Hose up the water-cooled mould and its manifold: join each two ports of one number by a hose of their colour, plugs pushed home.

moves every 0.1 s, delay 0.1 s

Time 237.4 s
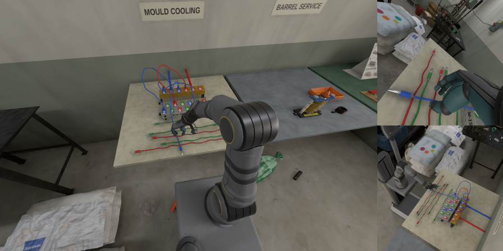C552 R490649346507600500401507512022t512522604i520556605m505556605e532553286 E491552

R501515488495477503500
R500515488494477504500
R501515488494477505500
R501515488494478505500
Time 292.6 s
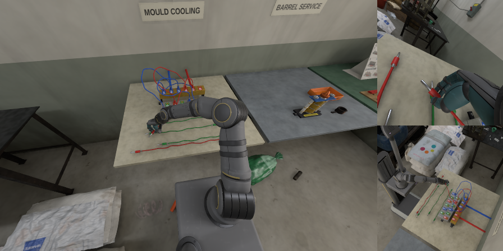C552 R450658359493600494410496544009t513529603i519551605m505550604e534574315 E491552

R500501501
R501501502
hold
hold
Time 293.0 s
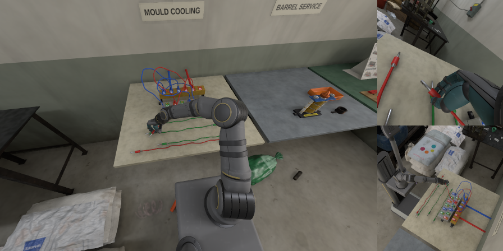C552 R450658359493600494410496544009t513529603i519551605m505550604e534574315 E491552

hold
R503496500506498498500
R506491500512496497500
R509486500518495495500
R511484500520494494500
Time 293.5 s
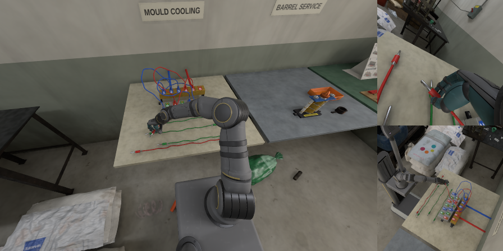C552 R451657359494600500409495542009t513529603i519551605m505550604e534571313 E491552

R512484500521494494500
R513484500521494494500
R513484500521495494500
R514483500521496494500
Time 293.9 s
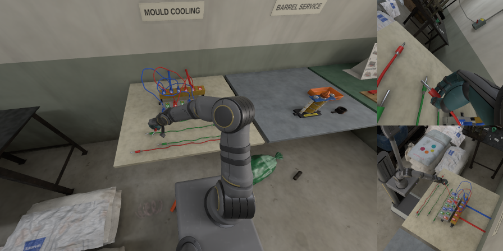C552 R456652360500597524406492534009t513529603i519551605m505550604e531562303 E491552

R514482501522496494500
R515482502522497494500t501513495i499492497
R515481503522498495500
R517481504522499495500t501514495i499491497m500492497
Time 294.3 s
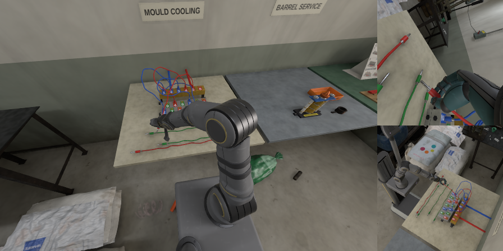C552 R461646360505587548404490526009t513529603i519551605m505550604e524555289 E491552

R518481505522500494500t502516495i499491497
R519483507522501493500
R520484508521503492500
R520485509521504491500t502517493i499491497m499492496
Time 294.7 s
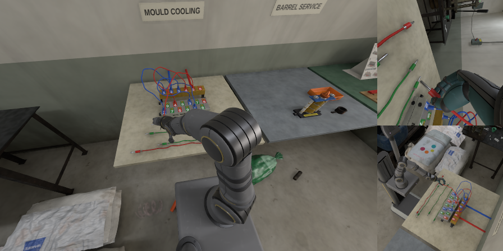C552 R467639362509572569403490523009t514529604i519550605m506549604e521553279 E491552

R520487510521505490500
R519488511520506489500
R519489511519506488500
R519491512518507487500
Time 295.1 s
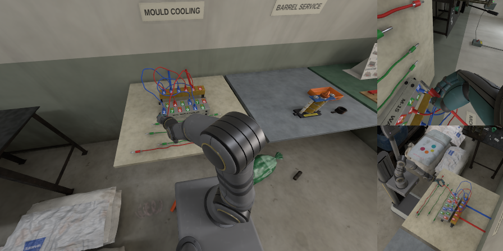C552 R474633365520551584404494526008t514529604i520551605m506549604e521552276 E491552

R519493514518507487500
R519496518517508487500
R519504529514507488500
R519514541511506490500
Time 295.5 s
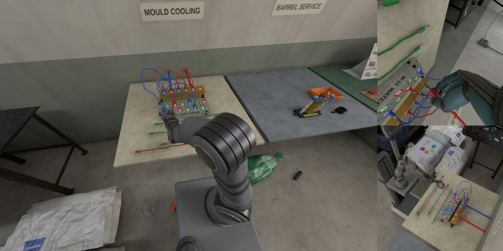C552 R481629370533528590406502534008t514529604i520551605m506549604e517553277 E491552

R517523552507504494500
R514528557
R507527559t502520492i498489496m499490495
R501524559
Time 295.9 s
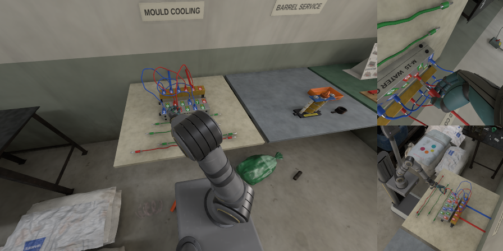C552 R487635386540515590408507540008t514529604i520551605m506549604e506562287 E491552

R497519552
R496514542
R497509526
R498505514
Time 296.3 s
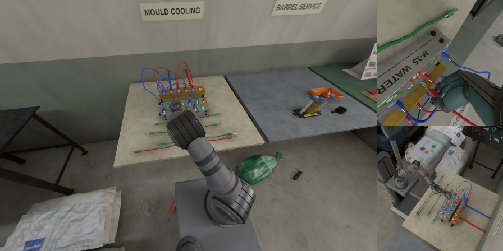C552 R487642404540515590409507540008t514529604i520550605m506549604e501573299 E491552

hold
R499501502
hold
hold
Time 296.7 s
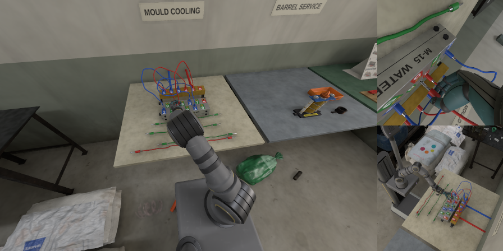C552 R487643407540516590408507540008t514529604i520550605m506549604e501575301 E491552

hold
hold
hold
R500500502497500500500
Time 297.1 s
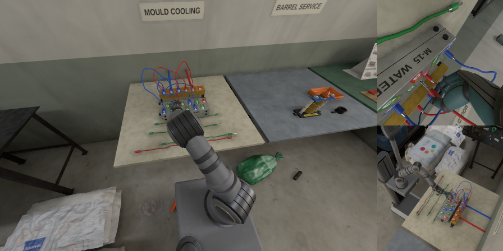C552 R487643407540516590408507539008t514529604i520550605m506549604e501575301 E491552

R500501502494500501500
R500502502
R500504501
R499505501
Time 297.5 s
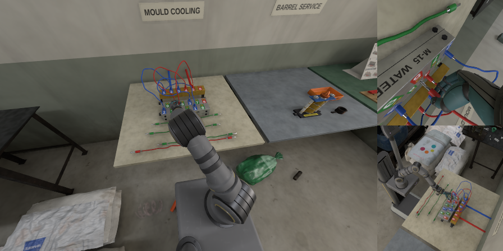C552 R487643407540520589408508539008t514529604i520550605m506549604e502574301 E491552

R499506501
R499506501
R500506501
R500505501
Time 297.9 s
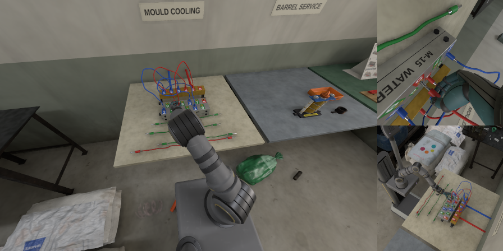C552 R487645407540520589408508539008t514529604i520550605m505549604e501575301 E491552

Rt501514495i499492497m499493497
Rt501513495m499494497
hold
hold
R500504501t502522491i498489495m500490495
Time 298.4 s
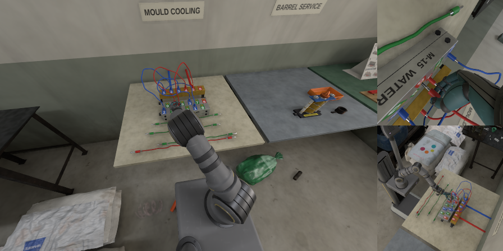C552 R487646407540520589408508539009t514528604i520550605m505549604e501576302 E491552

R500509501t503525489i498487495m500489495
R500512501t503526488i498486494m499488494
R500513501i498486495m499488494
R500511500t504530485i497484494m499487493
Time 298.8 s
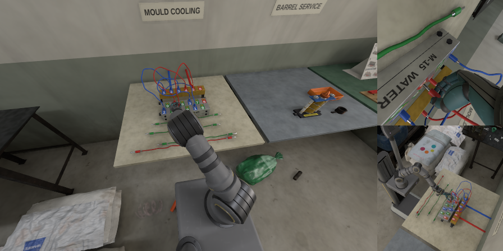C552 R487648407540520590408508539008t513529604i520550604m505548604e500577303 E491552

R501509500498500499500t506533482i497483493m500485492
R501506500t507536479i497481491m499483491
Rm499483490
R501505500
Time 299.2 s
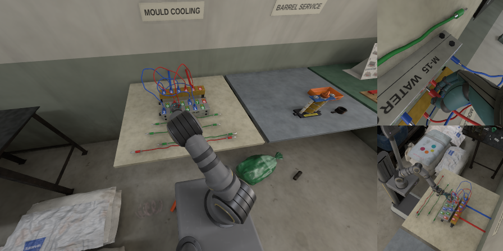C552 R486649407540520590408508539007t513529604i520550605m505548604e500578303 E491552

hold
Rt504527487i501486494m499488493
R500501500t501508498i501496499m499496499
R500498500500500500500t500499500i500501500m499500500
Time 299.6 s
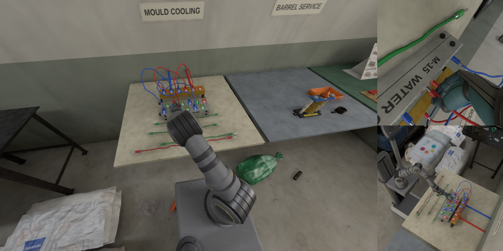C552 R487650407540521589408508539007t513529604i517550605m506548604e500578303 E491552

R501495500500500502500t500499500i499501500m499501500
R501492501501501503500t500499500i499502500m500502500
R501490501502501504500t500499499
R500490501502501504500m500501499
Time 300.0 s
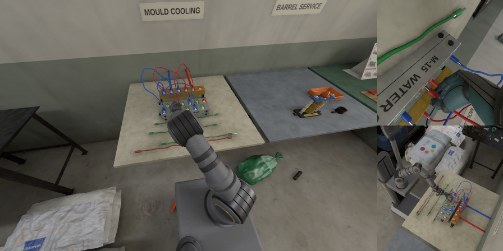C552 R487648407540521589408507539012t513527604i517552605m506551605e501577303 E491552

R500491501502501504500i499501500
R500491501502501504500t500499500
Rt500498501i501500500m500502501
Ri502500500
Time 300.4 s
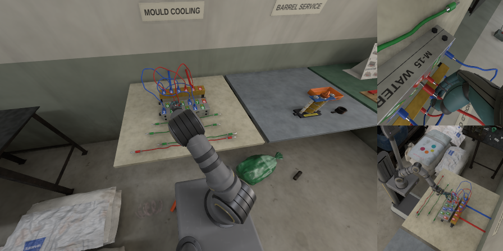C552 R487645407540521589409501540014t513526603i516553605m506551604e501575302 E491552

Rt500499501m500502501
Ri502501500
Ri502501500
Rt500503500i502497500m500497500
Rt500505500i501496500m500496500
Rt500505500i500495500m500496500
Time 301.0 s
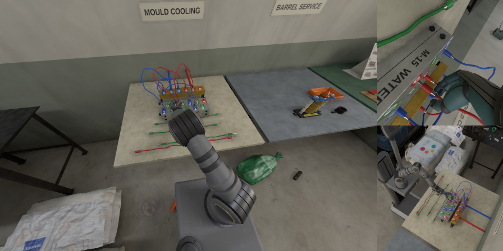C552 R487644407540521589409500541016t513525604i520553605m506553605e502575302 E491552

Rt500505500i500495500m500495500
Rt500504500i500495500m500495500
Rt500504500i500499500m500495500
Rt500504500i500501500m500495500
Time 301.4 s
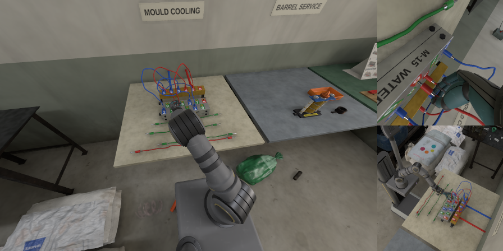C552 R487644407540520589409500541005t513530604i520548606m506548605e502575302 E491552

Rt500506500m500494500
Rt500506500m500494500
Rt500508499m499498499
R500501502t501514495i499493498m499492496
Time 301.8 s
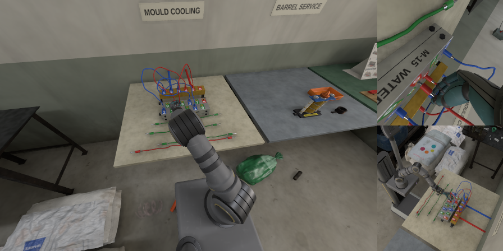C552 R487644407540520589409500541004t513531606i520549606m506546607e502575302 E491552

Rt503529487i497485495m498484491
Rt505537478i496481492m497478487
Rt503531485i497486494m498482490
Rt503527488i498488495m499485492
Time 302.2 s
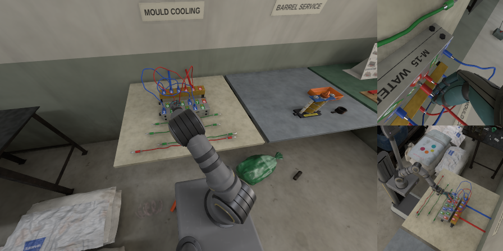C552 R487644407540521589409500541001t512532606i520547606m505546607e502575302 E491552

Rt504528487m499485492
Rt504530485i496487494m498483490
R500503501t505534482i495486493m498481489
R500506501t506537479i495484492m498480487
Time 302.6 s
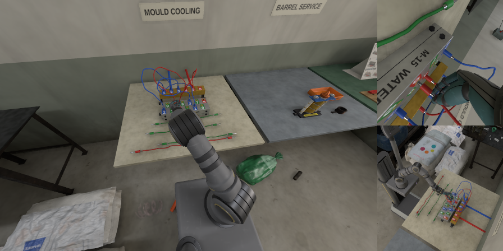C552 R487644407540521589409500541001t512532606i521546605m505545607e502575302 E491552

R500511501
R500516502t507539476i497479490m497479487
R501523501t507541474m497478486
R502527500
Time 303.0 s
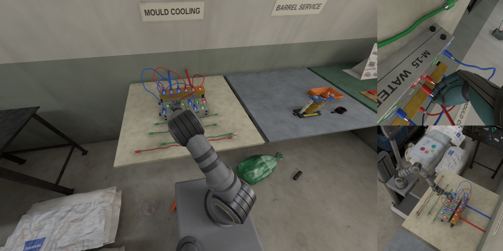C552 R486645408539519590409499540000t512533605i522546605m506545607e501576303 E491552

R502526501t507541474
hold
hold
hold
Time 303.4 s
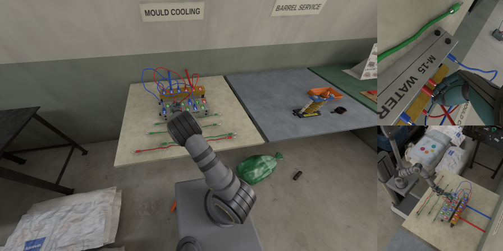C552 R486648408539518590409498540000t511533605i520546605m505545607e500579305 E491552

R502515502
hold
R502512502
R502507502
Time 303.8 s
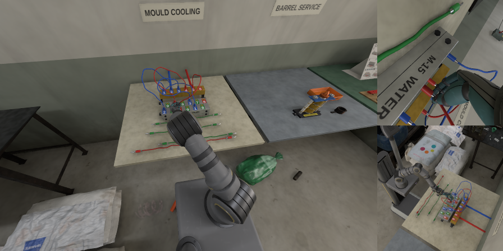C552 R486648408539518590409498540000t511533605i520546605m505544607e500579305 E491552

R502502502
R502498502
R502497502
R502497502
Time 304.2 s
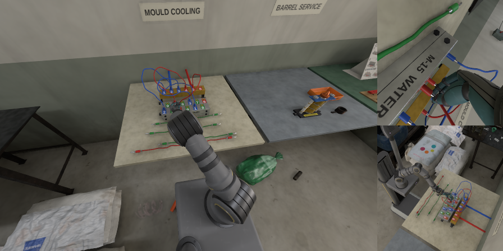C552 R486647407539520590409499540000t512533605i521545605m505545607e501578304 E491552

R501497502t506539476i495483491
Rt505535481i496485493m498481489
Rt504531485i496488495m498483491
Rt504526488i498490495m498485492
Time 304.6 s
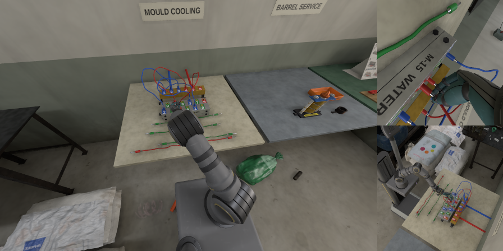C552 R487647407540521589409500540000t512533605i519545605m505545607e501577303 E491552

Rt504525490i501489496m499487493
Rt503522491i500491497m498488494
Rt502517494i499494498m498490495
Rt501512496i499497499m501492496
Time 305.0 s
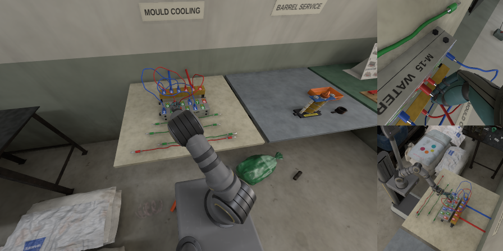C552 R486647407540521589409500540000t513532606i520545605m504545607e501577303 E491552

hold
hold
Rm500494497
hold
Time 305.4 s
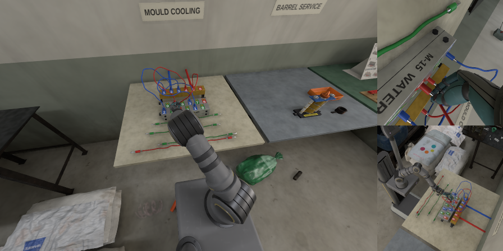C552 R487647407540521589409500540000t514532606i520546606m506543606e501577303 E491552

hold
hold
hold
hold
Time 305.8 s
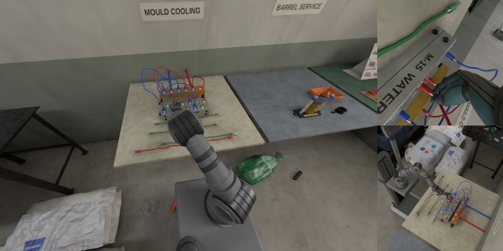C552 R487647407540521589409500540000t514532606i520546606m506543606e501576303 E491552

hold
hold
hold
hold
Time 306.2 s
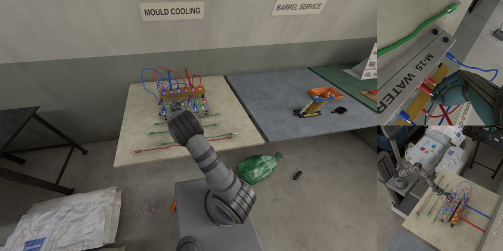C552 R487647407540521589409500540000t514532606i520546606m506543606e501576303 E491552

hold
hold
hold
R501500502t499510497i499497499m499495498
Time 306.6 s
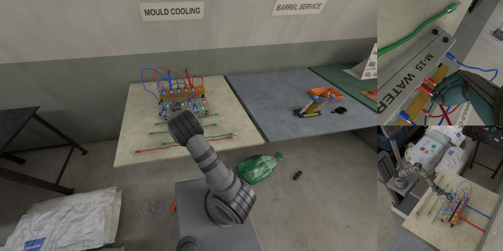C552 R487647407540521589409500540000t514532606i520546606m506543606e501576303 E491552

R500501501t499503498i499501499m500502498
Rt499494499i500507500m500509499
R499501499t499490499i500509500m500512499
R498497486t499488499i500510500m500512500
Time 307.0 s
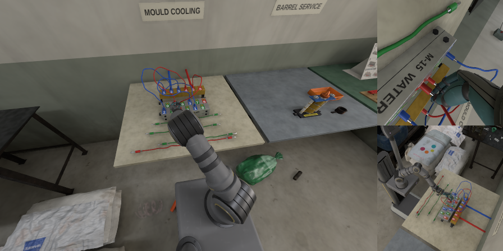C552 R487647407540521589409500541002t514533605i520548605m505546605e501577303 E491552

R499493471499500501500t499493500i500505500m500507500
R507488455498500502500m500502500
R518486449495499503500
R532487454490498505500
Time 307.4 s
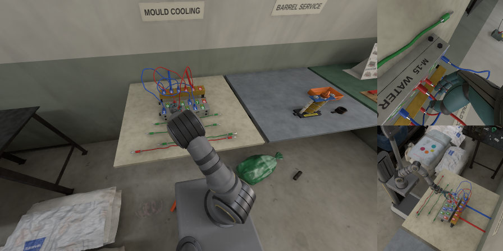C552 R487645399539522589409500540022t513522605i520557605m506557605e502571298 E491552

R544491463484498507500t500501500
R553495472480498509500
R558497476479498509500
R561499477479500508500
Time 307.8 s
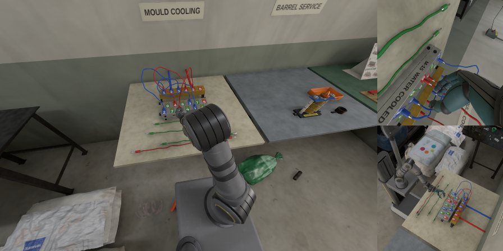C552 R499641384535538586408499538021t513522605i520556605m506556605e515558289 E491552

R563500477479502506500
R564502476480506504500
R564504476480509503500
R559508478481512502500
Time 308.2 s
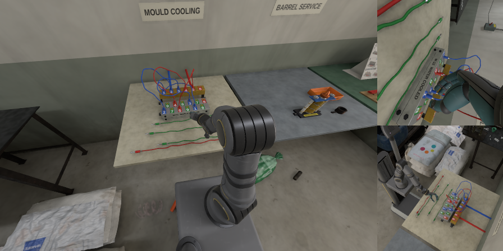C552 R520642375532560574408500539021t513523605i520556605m506556605e530552282 E491552

R554510479482515502500
R547512482484517504500
R542512484486518506500
R535513486488518509500
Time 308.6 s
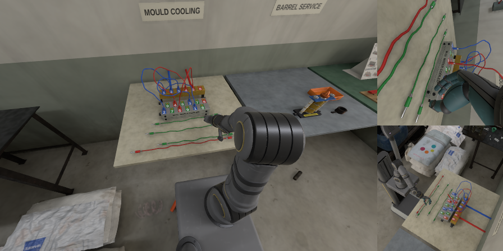C552 R540645367539575554415507553021t513523605i520556605m506556605e536550277 E491552

R531513488489518511500
R527513490491518513500
R524512491492517514500
R522512492492517515500
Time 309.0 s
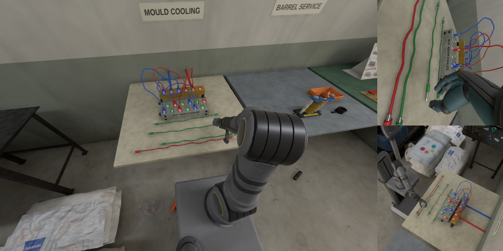C552 R551650362539585535427505569021t513523605i520556605m506556605e538550278 E491552

R520511492493516515500
R520511492494517516500
R519511493494517516500
R519512493494516516500
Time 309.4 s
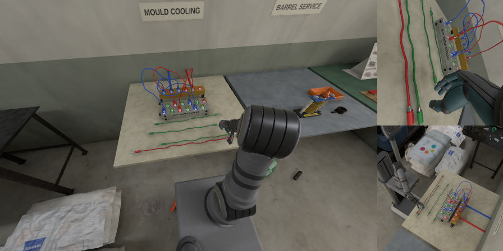C552 R558654358528594520442500581021t513523605i520556605m506556605e539551282 E491552

R518512493494516516500
R516510494495514514500
R513508495496512511500
R509505497498507507500
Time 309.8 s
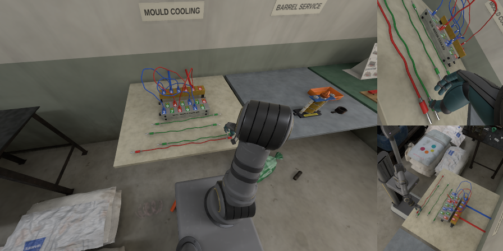C552 R564658355512599510459496591021t513523605i520556605m506556605e540553288 E491552

R505503499499504504500
hold
hold
hold
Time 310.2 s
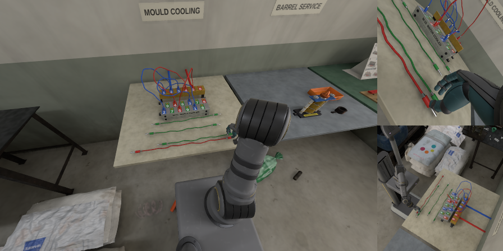C552 R566660354506600507466495594021t513523605i520556605m506556605e541554290 E491552

hold
hold
R499499501
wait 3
R500513502500497499500
R500525503499494499500
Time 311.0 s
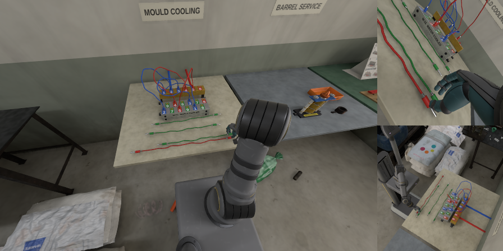C552 R566660354506600507466495594021t513523605i520556605m506556605e541554290 E491552

R500531503499494499500
R500528502
R500518501
R500510501
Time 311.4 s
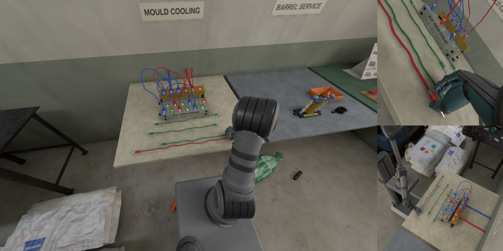C552 R566668354507600507460496592021t513523605i520556605m506556605e542559298 E491552

R500507501
hold
Rt501499500
hold
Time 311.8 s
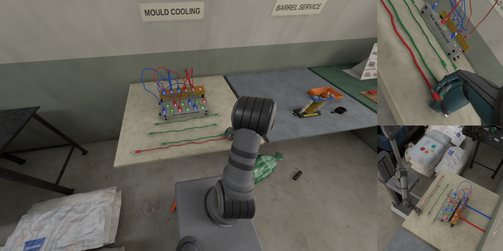C552 R567669355507600507460497592020t512523604i520556605m506556605e542560300 E491552

hold
Rt501499501
Ri499499500
R500504501t501503501i500495500m500496500
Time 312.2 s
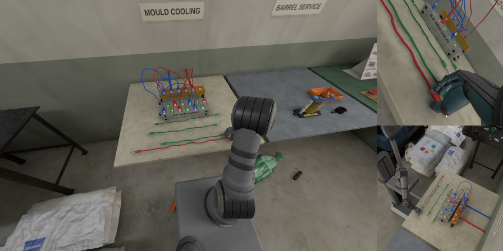C552 R567669355507600507460497592021t512523604i520556605m506556605e542560300 E491552

R500501501
R500500501t500504500i500495500m500495500
Rt500505500i500495500m500495500
R500501499t500506500i500495500m500495500
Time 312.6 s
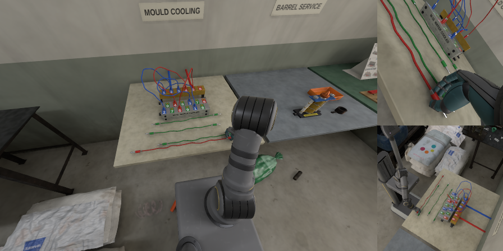C552 R566669355507600507460497592016t513523605i520552605m506552605e542559299 E491552

R500501497t500501500i500499500m500495500
Ri499500499m500495500
R501502498t501505499i499496499m500499499
R501504499t502510497i499493498m499498498
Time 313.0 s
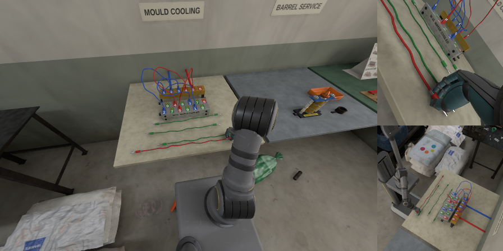C552 R566669354507600507460496592011t512525605i520551606m506548606e542559299 E491552

R500506500500500500500t502514496i499492498m499496497
R500507501m499495497
R500509501
Rm500495498
